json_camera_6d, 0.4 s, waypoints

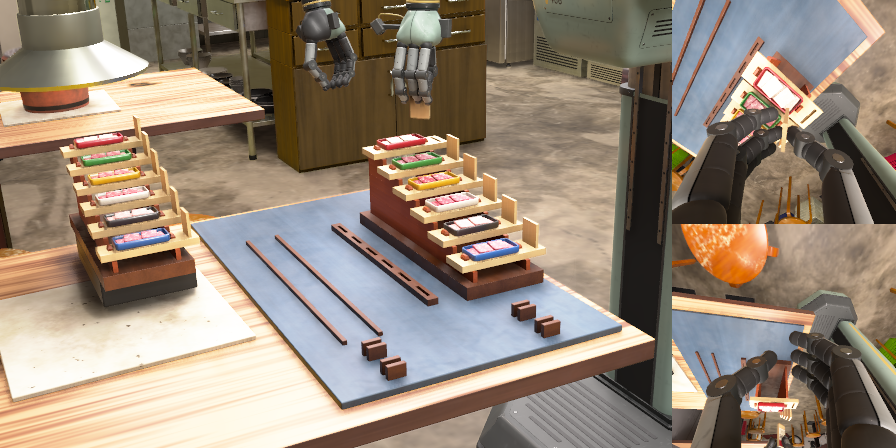R -8 -299 1879, 20 97 14, 80 -25 54, 15, tips 0 -17 145, 23 15 146, 0 15 146, -23 15 147. L 151 -234 1617, -1 97 26, 50 -22 84, 0, tips 0 10 146, 23 -16 147, 0 -7 146, -23 -16 147. Base. Camera 616, -5 -93 -35
{"right": {"position": [-0.008, -0.299, 1.879], "rotation": [-0.560, -0.004, 0.829, 0.804, -0.245, 0.542], "gripper": 0.015, "thumb": [0.000, -0.017, 0.145], "index": [0.023, 0.015, 0.146], "middle": [0.000, 0.015, 0.146], "ring": [-0.023, 0.015, 0.147]}, "left": {"position": [0.151, -0.234, 1.617], "rotation": [-0.865, -0.133, 0.484, 0.502, -0.219, 0.837], "gripper": 0.000, "thumb": [0.000, 0.010, 0.146], "index": [0.023, -0.016, 0.147], "middle": [0.000, -0.007, 0.146], "ring": [-0.023, -0.016, 0.147]}, "base": [0.000, 0.000, 0.000]}

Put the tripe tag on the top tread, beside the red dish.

{"right": {"position": [-0.008, -0.299, 1.879], "rotation": [-0.560, -0.004, 0.829, 0.804, -0.245, 0.542], "gripper": 0.015, "thumb": [0.000, -0.017, 0.145], "index": [0.023, 0.015, 0.146], "middle": [0.000, 0.016, 0.146], "ring": [-0.023, 0.015, 0.147]}, "left": {"position": [0.178, -0.220, 1.644], "rotation": [-0.477, -0.287, 0.831, 0.878, -0.108, 0.467], "gripper": 0.000, "thumb": [0.000, 0.003, 0.143], "index": [0.023, -0.016, 0.147], "middle": [0.000, 0.006, 0.140], "ring": [-0.023, -0.016, 0.147]}, "base": [0.001, 0.000, 0.000]}
